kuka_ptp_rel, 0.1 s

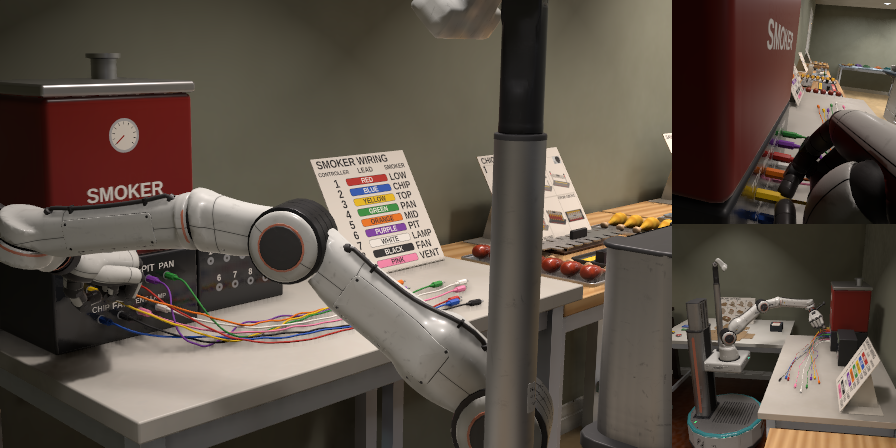R joints -29 46 52 -96 109 100, 807 146 92, 52 -27 -81, -7 -96 28, 0, tips 23 56 154, 27 77 156, 9 64 89, -14 61 79, -31 59 72. Torso joints 349. Base. Camera -614 939 522, 71 -68 -18, -69 -72 0

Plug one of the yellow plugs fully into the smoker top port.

PTP_REL {A1 -0.09, A2 -0.16, A3 0.26, A4 -0.01, A5 0.05, A6 0.10}
SET_thumb({thumb_x -1.8, thumb_y -12.1, thumb_z 6.1})
SET_index({index_x -2.0, index_y 12.9, index_z 6.0})
SET_middle({middle_x 0.0, middle_y -2.0, middle_z 6.0})
SET_ring({ring_x 0.0, ring_y 0.0, ring_z 4.0})
SET_little({little_x 0.0, little_y -2.0, little_z 6.0})
